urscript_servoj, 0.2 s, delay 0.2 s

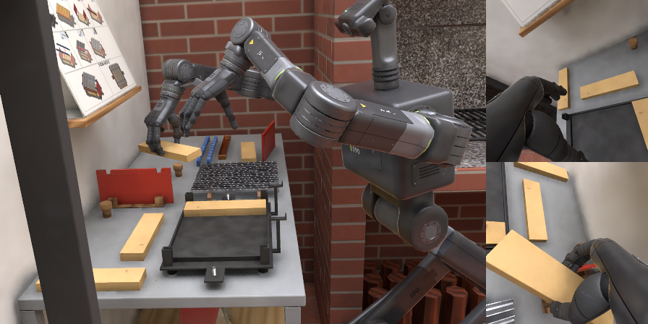R joints 112 55 -88 84 98 -75 -1, 570 -297 994, -12 -7 -99, 84 52 -14, 50, tips 15 14 124, 23 79 125, 7 79 125, -10 43 56, -22 41 51. L joints 115 12 -69 91 70 -106 72, 504 -16 1106, 0 0 -100, -100 0 0, 96, tips 15 12 123, 21 -106 124, 4 -106 125, -13 -107 122, -28 -104 102. Torso joints 203. Base. Camera 734 1014 1364, -27 -91 -31, -95 30 -5
servoj([1.9562, 0.9548, -1.5419, 1.4678, 1.7047, -1.3087, -0.0219]) # right
rq_move(123) # right
set_thumb([0.015, 0.014, 0.124]) # right
set_index([0.023, 0.079, 0.125]) # right
set_middle([0.007, 0.079, 0.125]) # right
set_ring([-0.010, 0.043, 0.056]) # right
set_little([-0.022, 0.041, 0.051]) # right
servoj([2.0018, 0.2139, -1.2066, 1.5849, 1.2210, -1.8469, 1.2597]) # left
rq_move(0) # left
set_thumb([0.015, 0.012, 0.123]) # left
set_index([0.021, -0.106, 0.124]) # left
set_middle([0.004, -0.106, 0.125]) # left
set_ring([-0.013, -0.107, 0.122]) # left
set_little([-0.028, -0.104, 0.102]) # left
set_torso([0.203])
set_base([0.000, 0.000, 0.0000])

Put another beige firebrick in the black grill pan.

servoj([1.9343, 0.8003, -1.5323, 1.6098, 1.7484, -1.3054, -0.0013]) # right
rq_move(162) # right
set_thumb([0.017, 0.049, 0.115]) # right
set_index([0.023, 0.062, 0.122]) # right
set_middle([0.006, 0.060, 0.120]) # right
set_ring([-0.010, 0.043, 0.055]) # right
set_little([-0.021, 0.041, 0.051]) # right
servoj([1.9978, 0.2142, -1.2090, 1.5868, 1.2190, -1.8440, 1.2613]) # left
set_torso([0.205])
set_base([0.000, 0.000, -0.0002])
